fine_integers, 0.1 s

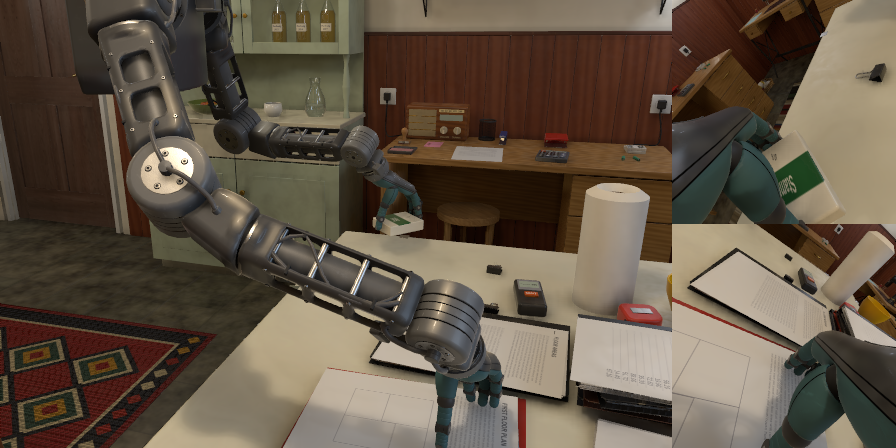R 495 -478 36, 1 0 -100, 56 83 0, 96, tips 15 -12 123, 21 106 124, 4 106 125, -13 107 122. L 494 228 82, 0 1 -100, -90 -44 -1, 96, tips 15 12 122, 21 -102 125, 4 -98 125, -12 -98 122. Base. Camera 323 -1153 539, 1 95 -32, 100 -1 -1
49512,-47800,3612,9252,29967,35,9600,1495,-1204,12306,2111,10565,12424,396,10634,12532,-1254,10670,12162,49374,22754,8170,-26623,16517,58,9600,1512,1227,12244,2118,-10217,12518,407,-9773,12533,-1224,-9772,12173,0,0,0

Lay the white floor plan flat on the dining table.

49518,-47806,3623,9252,29966,28,9600,1492,-1200,12307,2112,10562,12425,393,10631,12533,-1256,10666,12164,48548,22894,8254,-25175,18647,42,8196,1368,511,12345,2074,-9943,12601,395,-8789,12525,-1208,-9387,12250,-2,-2,0
